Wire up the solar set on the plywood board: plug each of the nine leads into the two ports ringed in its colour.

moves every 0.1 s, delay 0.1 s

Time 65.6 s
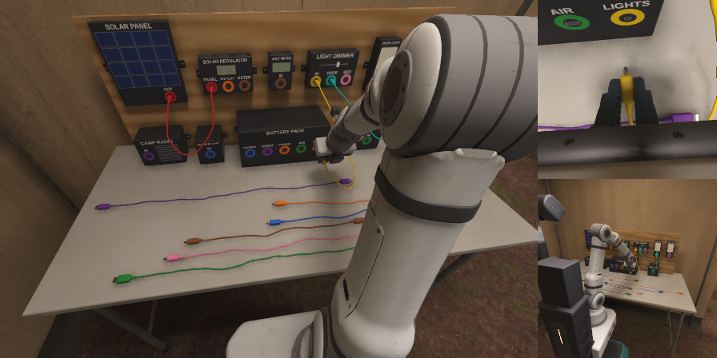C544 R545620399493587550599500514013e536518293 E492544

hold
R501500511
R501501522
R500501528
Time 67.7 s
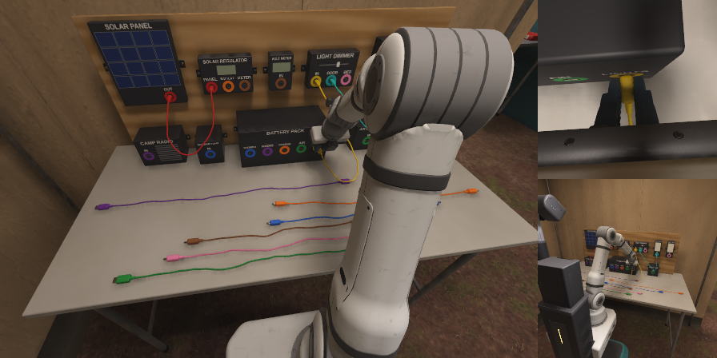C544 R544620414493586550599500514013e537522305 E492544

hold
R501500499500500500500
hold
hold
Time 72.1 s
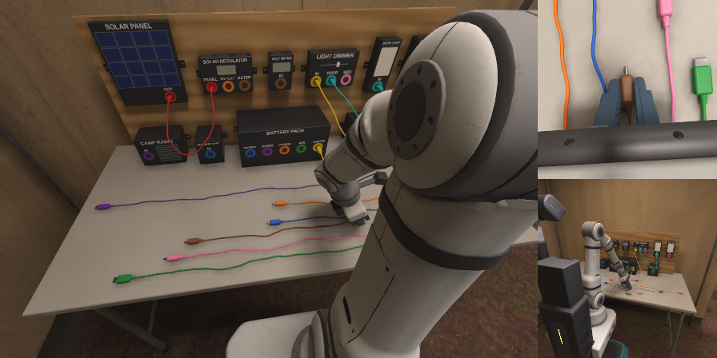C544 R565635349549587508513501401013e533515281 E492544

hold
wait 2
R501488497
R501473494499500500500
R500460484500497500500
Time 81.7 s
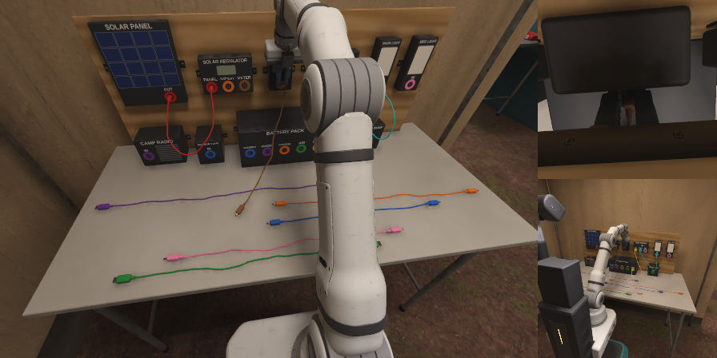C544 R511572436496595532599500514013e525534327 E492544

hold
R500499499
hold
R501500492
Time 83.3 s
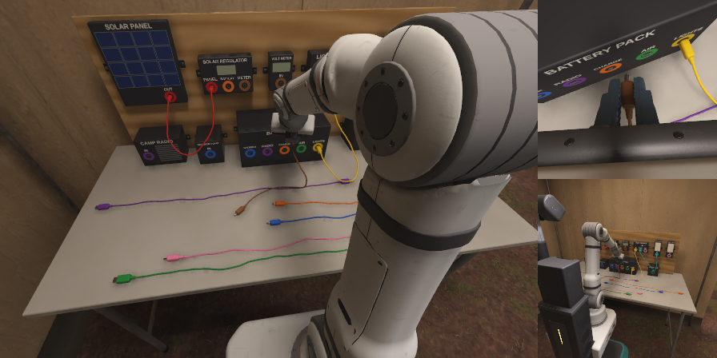C544 R520607401512581558598499481013e528516286 E492544

R503537491506506499500
R503532493505505499500
R504529494504505499500
R503527495503504499500
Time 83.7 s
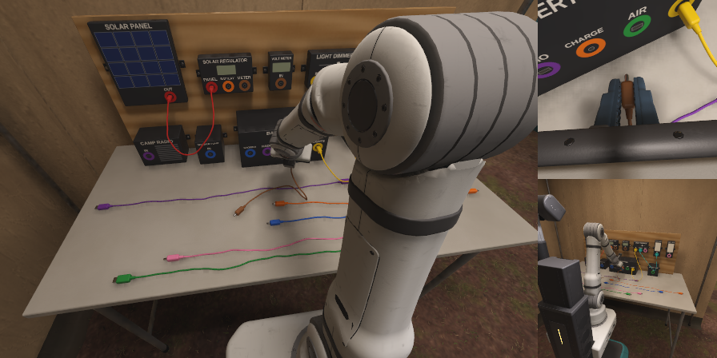C544 R521621398517576562596500473013e527517291 E492544

R501524497502503500500
R501521498502502500500
R501520499
R501515500500500500517
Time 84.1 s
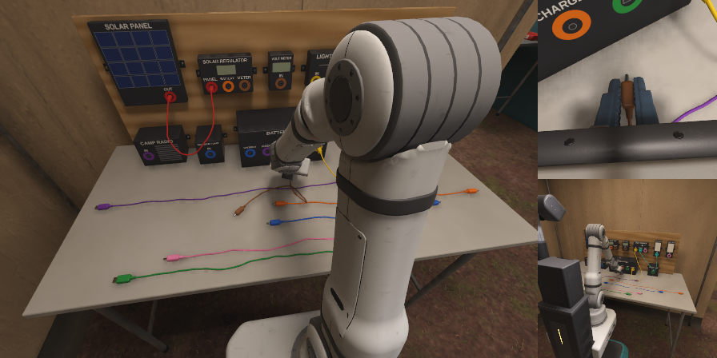C544 R521630397520574564596500471013e525519297 E492544

R500508500
R500502500500500500500
hold
hold
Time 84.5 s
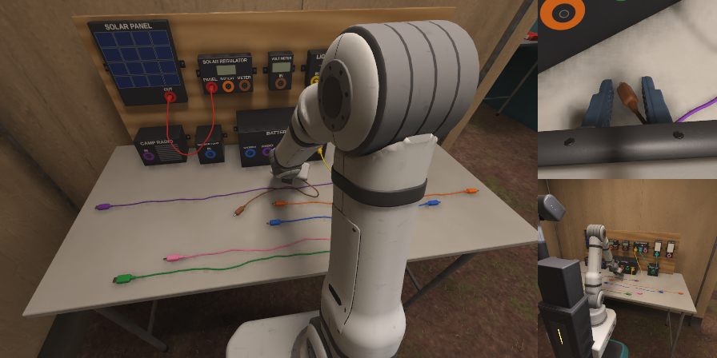C544 R521633397520575564596500471030e524520299 E492544

hold
R500493500
R500483499499500500500
R500477496498500501500
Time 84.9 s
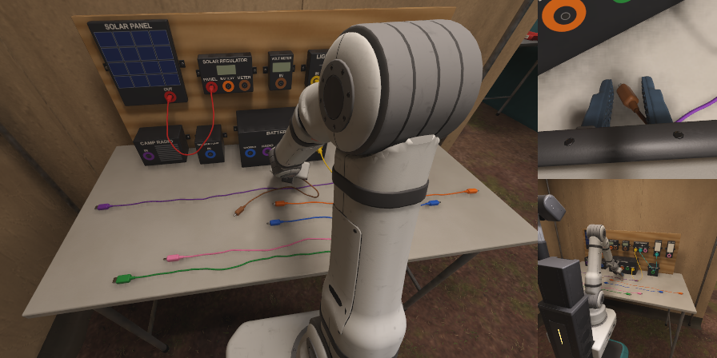C544 R521630397520575563596500471030e525519297 E492544

R499479493495500502500
R497484492493500502500
R496486490492500502500
R496486488491500502500
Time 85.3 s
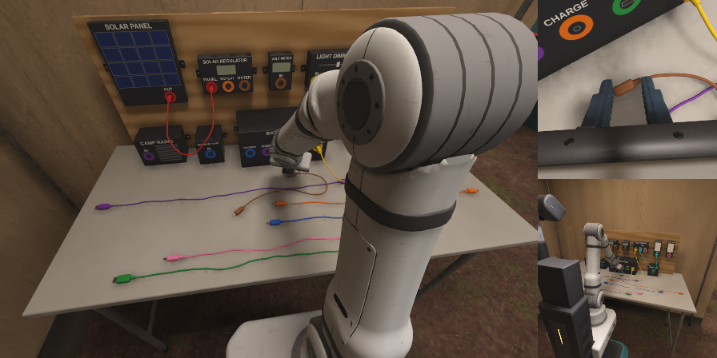C544 R520622393518580557596500471030e527517289 E492544

R496484485490500503500
R496487487491500503500
R497493493
hold
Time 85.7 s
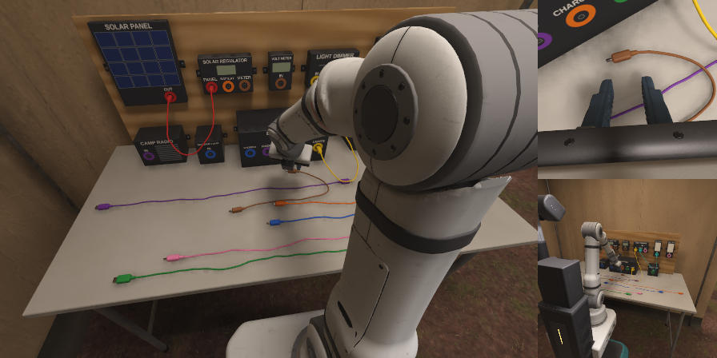C544 R519617389515587548596500471030e528516285 E492544

hold
hold
R495495497500492500500
R489490493499483500500
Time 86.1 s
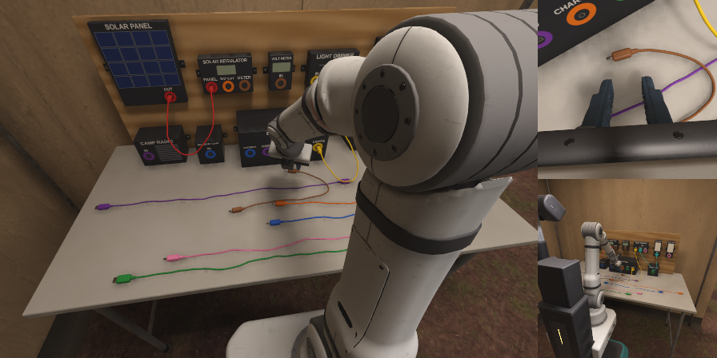C544 R518617388513587548597500474030e528516284 E492544

R485485490500477500500
R483486490500474501500
R483487489500473501500
R483488489500472500500
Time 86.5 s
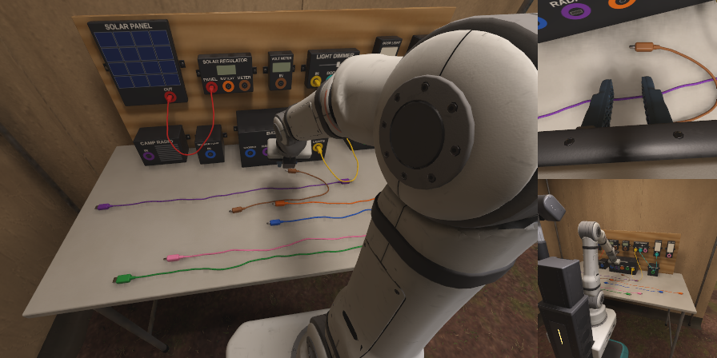C544 R512611385496587550600500508030e530515276 E492544

R482490488500472500500
R481491487500471500500
R480493486500468500500
R479494485500466500500
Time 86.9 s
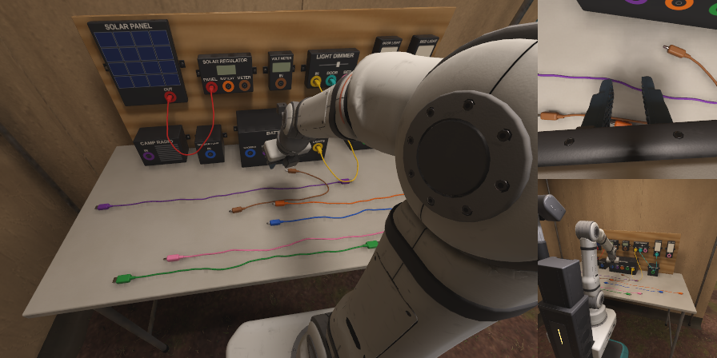C544 R504608379477587544589500547030e531515272 E492544

R478497484500465501500
R478500482499464501500
R479503482500464500500
R479506482500464500500
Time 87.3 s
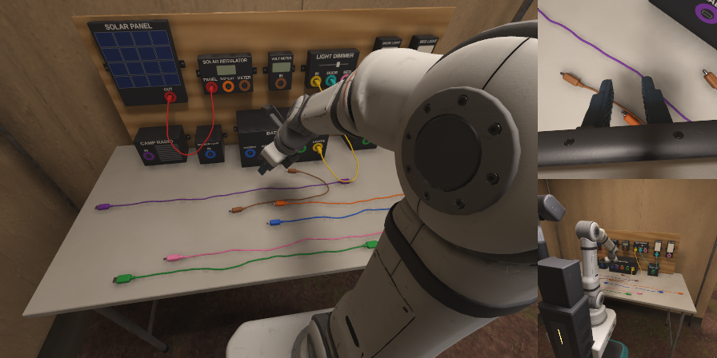C544 R496607372459587528556500583030e531515274 E492544

R480509481500464500500
R481512481500464501500
R481515481500464501500
R482517481500465501500
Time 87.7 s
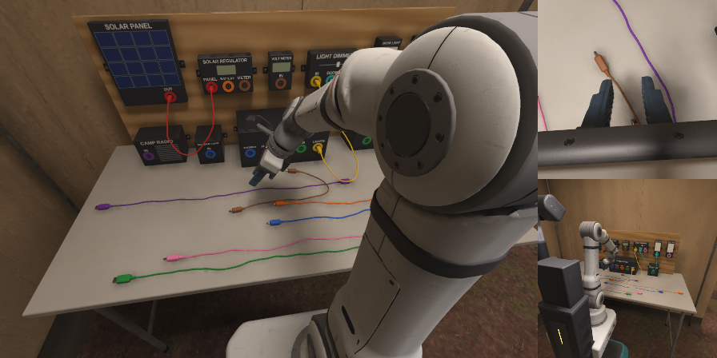C544 R487612365450587505509500600030e530516282 E492544

R485516484500469500500
R489514487500476500500
R494508493500486500500
R497503497
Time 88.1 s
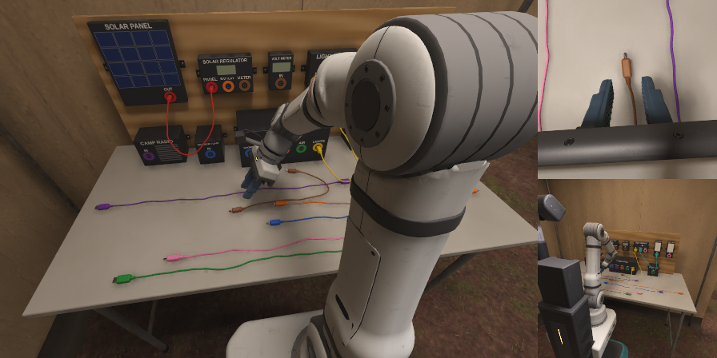C544 R483618360452587487475500597030e527517290 E492544

hold
hold
hold
R494511499
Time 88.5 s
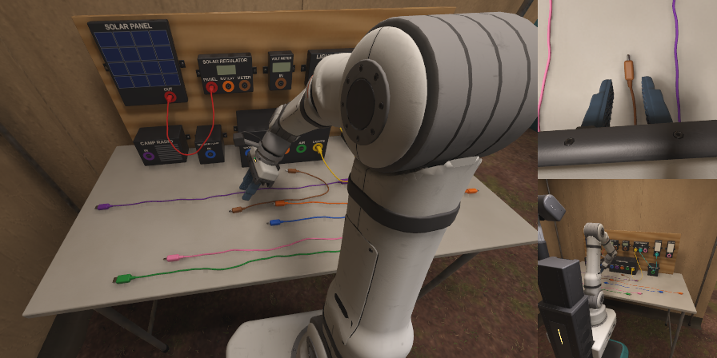C544 R482618360452587487475500597030e527517290 E492544

R488523497500501500500
R485529496
R487527496500501500500
R491521498
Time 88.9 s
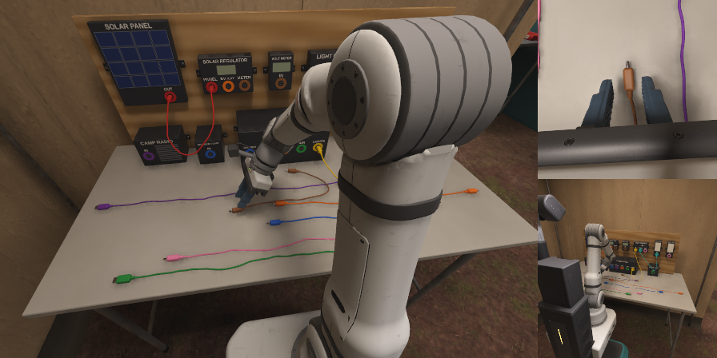C544 R477628358451587487476500597030e525519296 E492544

R494517499
R497514499
R498513499
R498508500
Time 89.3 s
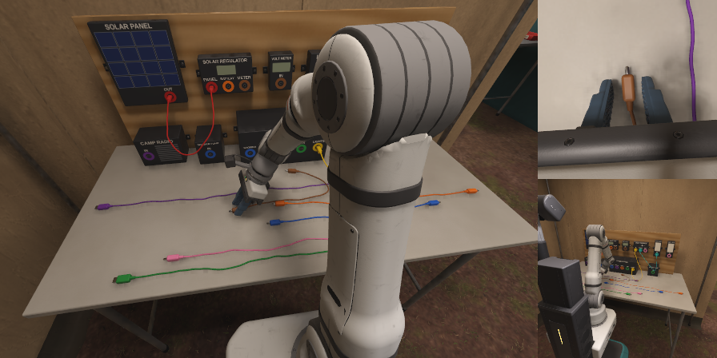C544 R475634358451587488476500597030e523520300 E492544

R499503500
hold
R500502499500500500470
hold
hold
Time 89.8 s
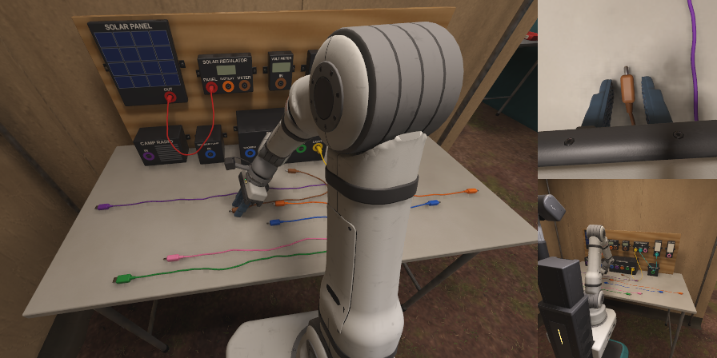C544 R475635358451586488476500597030e523520300 E492544

hold
hold
R499502499
hold
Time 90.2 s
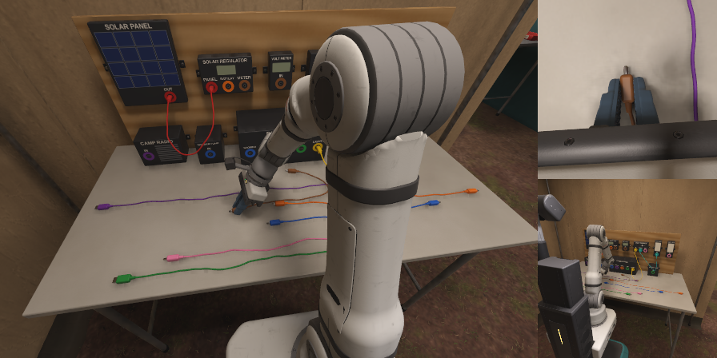C544 R475635358451586488476500597013e523520300 E492544

hold
R499487498
R498473494500502499500
R495463481500506498500
R491465466500511496500
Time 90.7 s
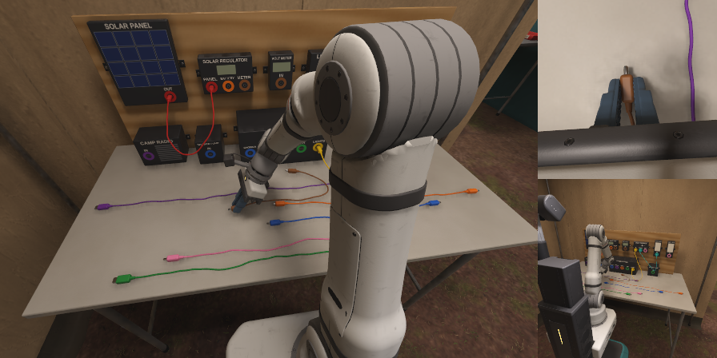C544 R475628356452587489478500598013e525517291 E492544

R488469452501516494500
R486474444501519493500
R486480443500519494500
R488486449499518495500
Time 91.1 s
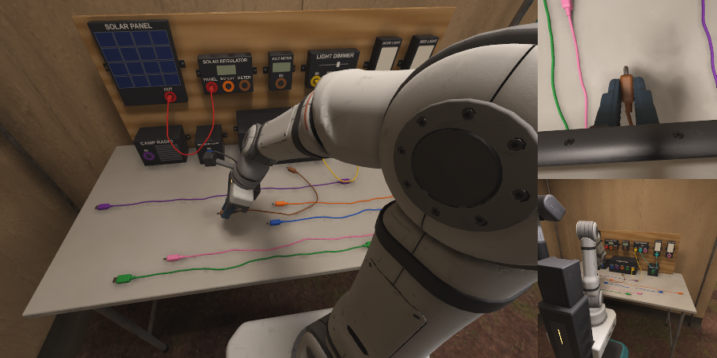C544 R470616337458591501501499600013e535515264 E492544

R491490460499515496500
R493491472499513497500
R495484492499518497500
R499475512499524498500
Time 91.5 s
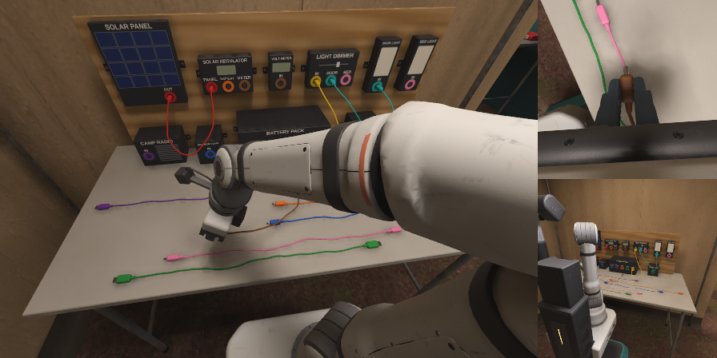C544 R466612322464593508522500598013e545516256 E492544

R503468536500525500500
R508467555500524502500
R510468566501522503500
R511470568502522502500
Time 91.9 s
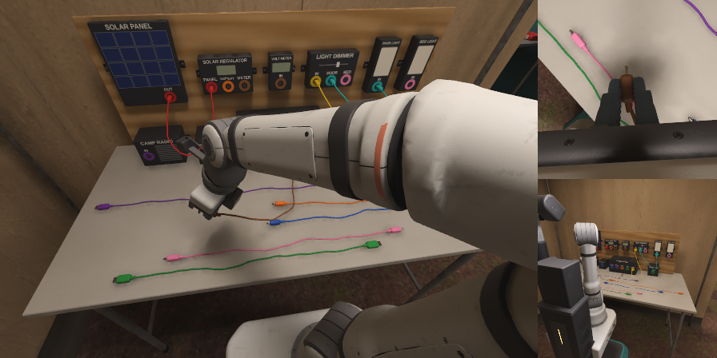C544 R468599338468593519553501585013e540516258 E492544

R511472568503522502500
R511474569503522502500
R512475570503522502500
R512476571504522502500
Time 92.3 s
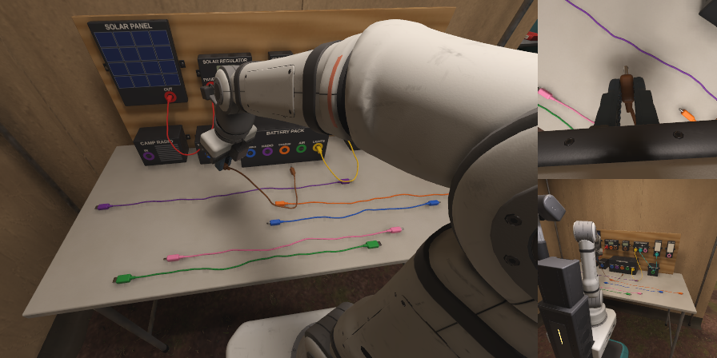C544 R473588365472591531576501565013e532515269 E492544

R512478571504522501500
R513479571504523501500
R513480571504523501500
R513481570504522501500
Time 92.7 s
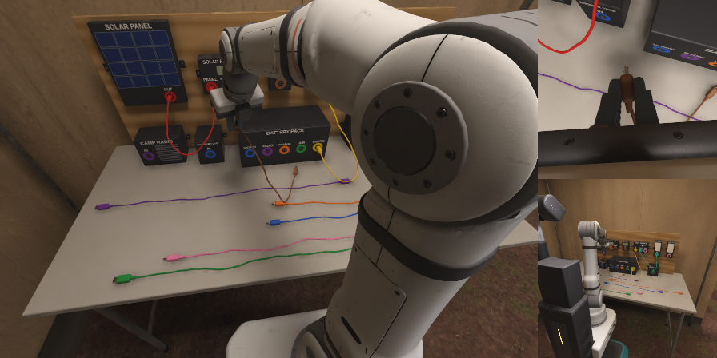C544 R478578393482589542592500539013e525516286 E492544

R511484562504519501500
R509488551503516500500
R505493530502510500500
R502498512
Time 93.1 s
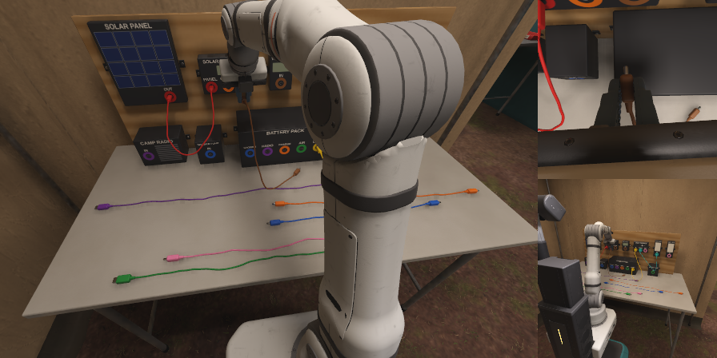C544 R483572417493587549599500513013e520521301 E492544

hold
hold
hold
hold
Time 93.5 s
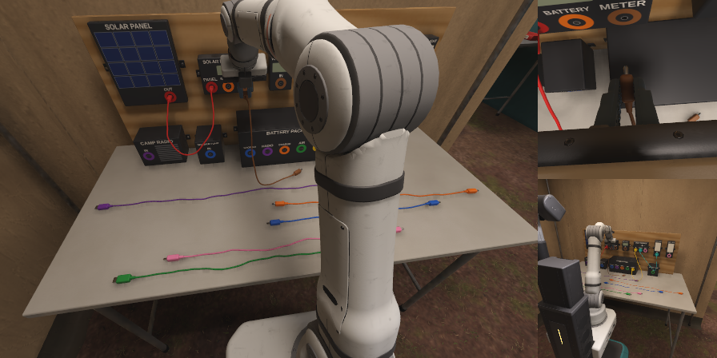C544 R483572417493587549599500513013e520521301 E492544

hold
hold
hold
R499501510
R499501521501500500500
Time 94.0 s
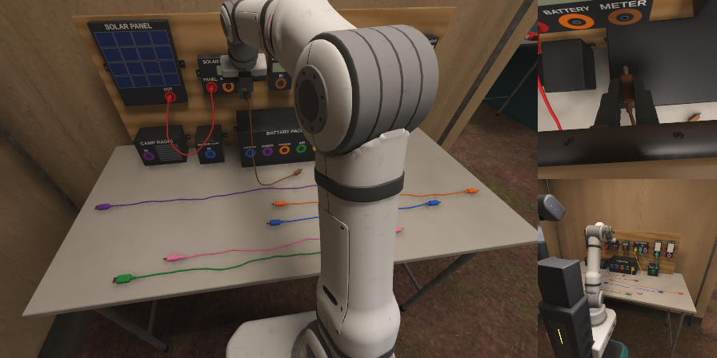C544 R483572418493587549599500513013e519521303 E492544

R498502527
R498500523
R498499519
R498500517
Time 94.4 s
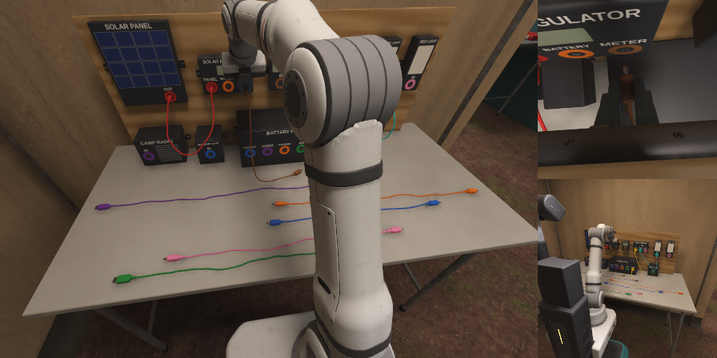C544 R482573428493587550599500513013e517525311 E492544

R498500514
R498499512
R498501513
R498501514
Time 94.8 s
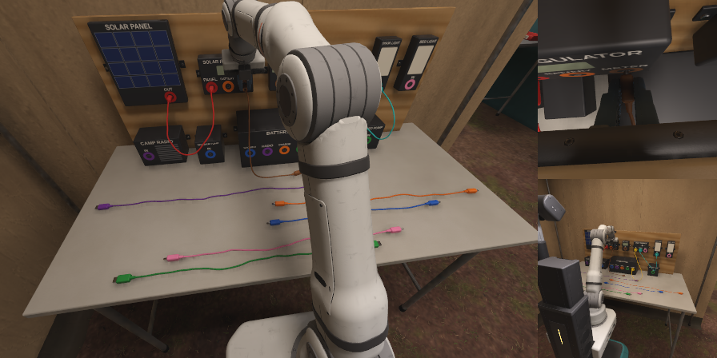C544 R481572433494587549599500513013e515528317 E492544

R498501511
hold
hold
R499501504
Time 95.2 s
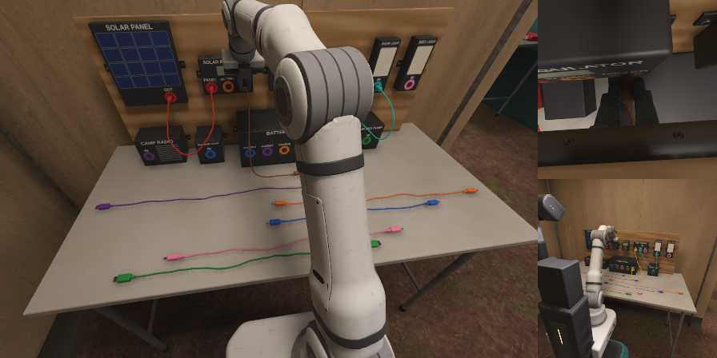C544 R481572433494588548599500513013e515529318 E492544

R500501498
R500501497
hold
hold
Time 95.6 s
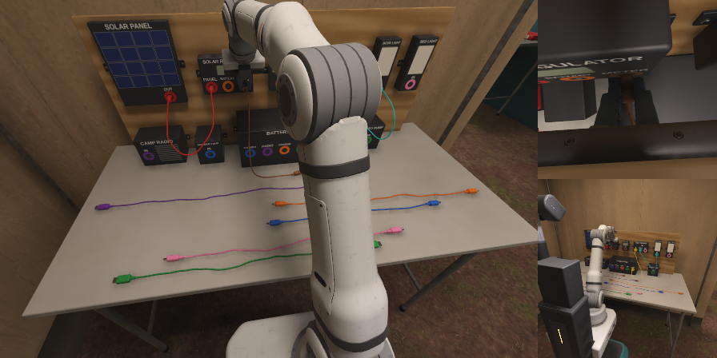C544 R481573432493586551599500513013e516527315 E492544

R500500497499500500515
hold
hold
hold
R500498498
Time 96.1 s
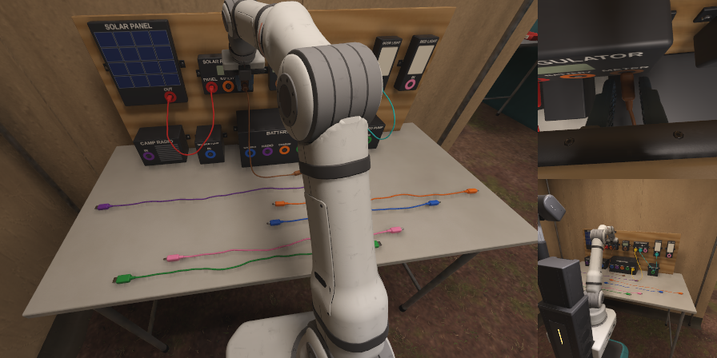C544 R481573432493586550599500513028e516527315 E492544

R502490489
R504481478
R506478472500501500500
R508485472500503500503
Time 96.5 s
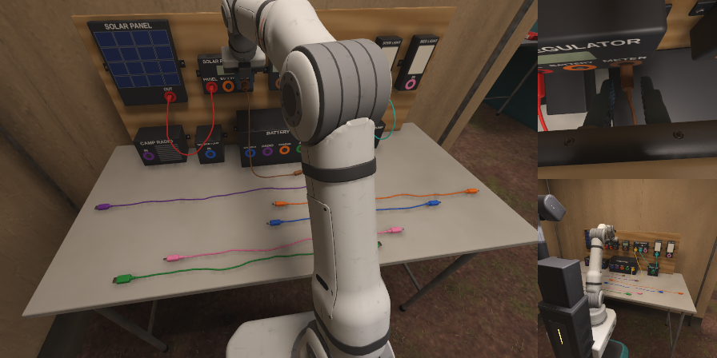C544 R482568426493586550599500513028e518524308 E492544

R514501473499509500500
R522517472500515500500
R531535469500523499500
R537545468500528499500
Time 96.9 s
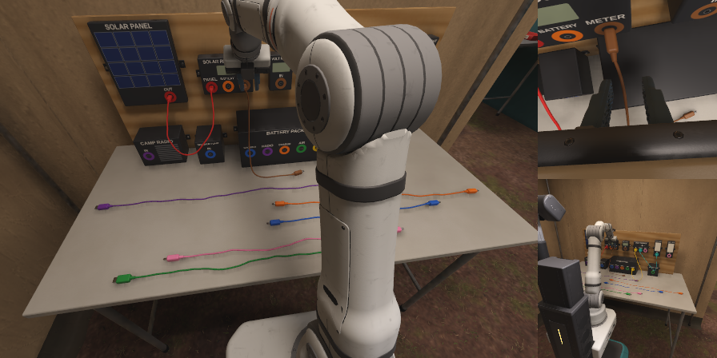C544 R491572413503586550600500493031e521519297 E492544

R536546470499527500500
R532542475500524500500
R530540477500523500500
R531542477500524500500
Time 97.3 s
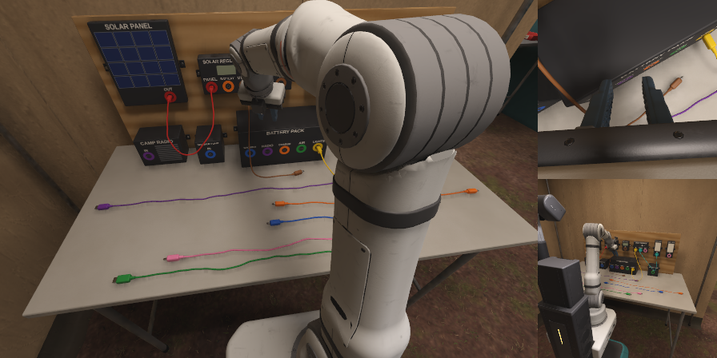C544 R503588404519586547593500463031e524517291 E492544

R535549477499527500500
R536554478499529500500
R530553487500526500500
R522544497500520500500
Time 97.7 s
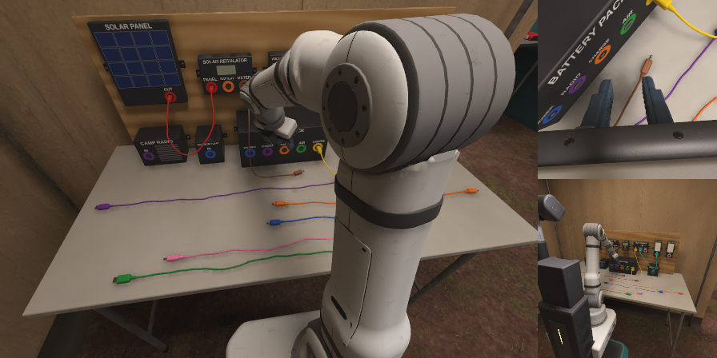C544 R517608395534587536573500431031e523518295 E492544

R511527501500511500500
R504510501
hold
hold
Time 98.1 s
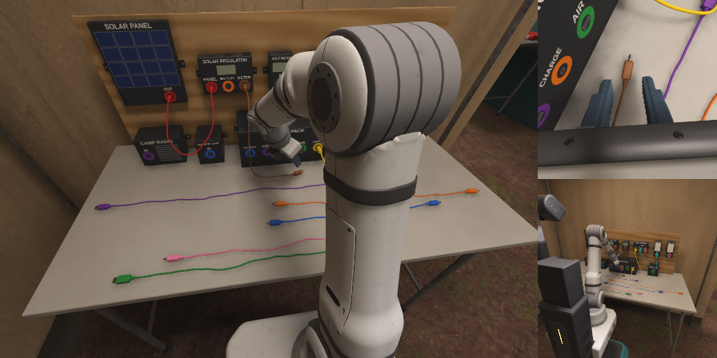C544 R521618395539587532563500422031e522520300 E492544

hold
hold
R505511504500497500509
R509523509500495500500
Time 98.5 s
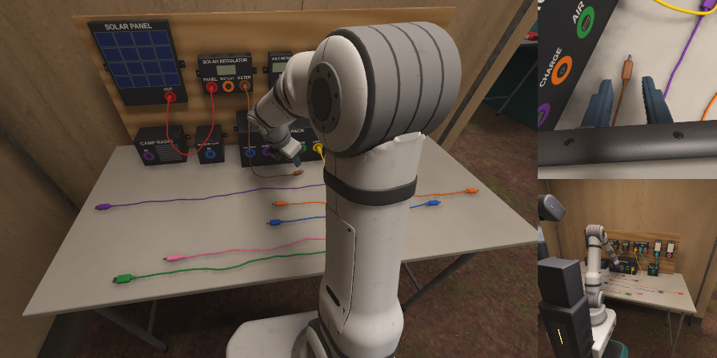C544 R521619395538587532564501423031e522520300 E492544

R512529510499495500500
R509526509500495500500
R507521506
R504517503
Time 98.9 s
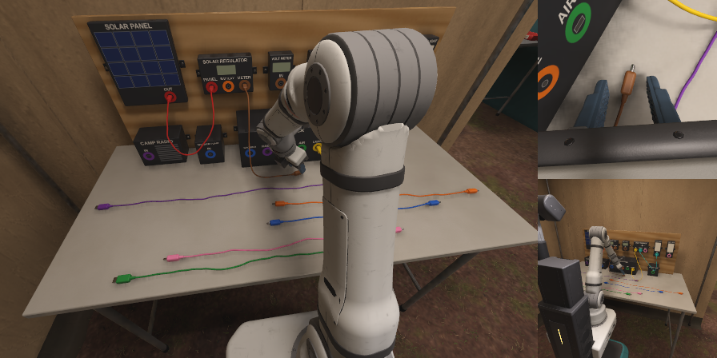C544 R525630399536587534568500427040e522523307 E492544

R502514502
R502513501
R501509501
hold
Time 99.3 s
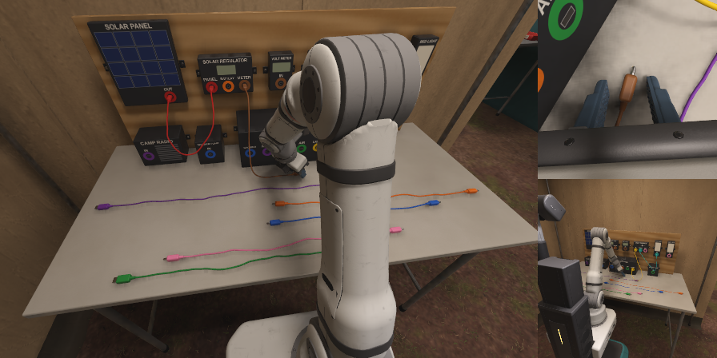C544 R526635400536587535568500427040e522524310 E492544

hold
R501502500499499500460
hold
hold
hold
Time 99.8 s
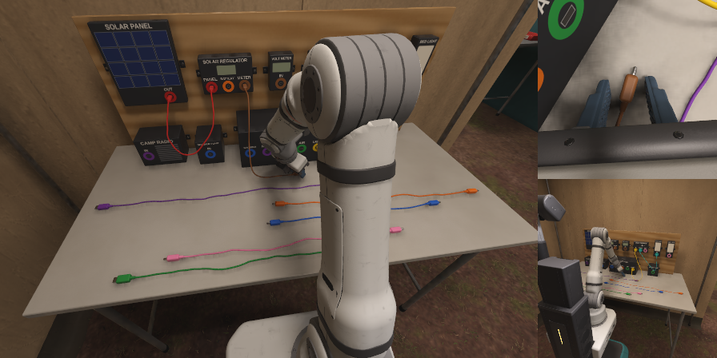C544 R526634400535587535569501428027e522524310 E492544

hold
hold
hold
hold
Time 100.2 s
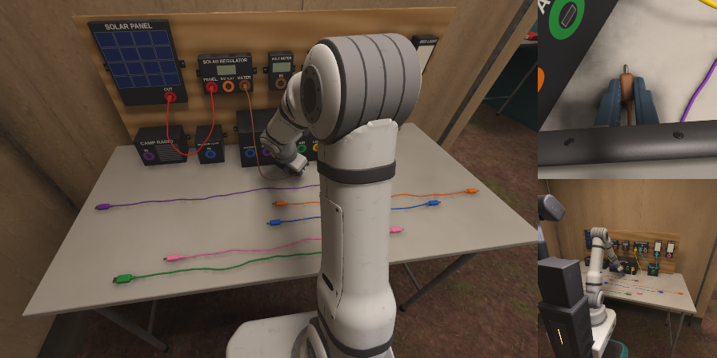C544 R526634400535587535569501428013e522524310 E492544

hold
hold
hold
R501500498
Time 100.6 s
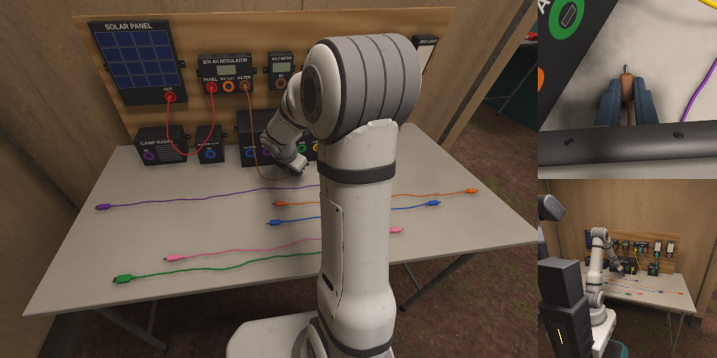C544 R526634400535587535569501428013e522524310 E492544

R502489492
R502474487500499499500
R499458488500494500500
R495449495500487500500
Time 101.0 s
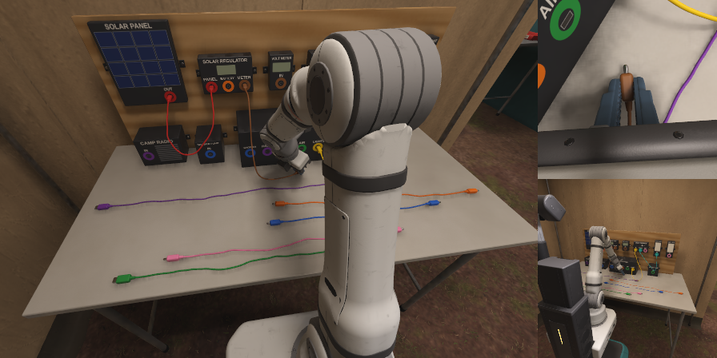C544 R526626396535587536571500430013e524520302 E492544

R491441508500479500500
R486436518500473500500
R483436527499469500500
R482438532499468500500
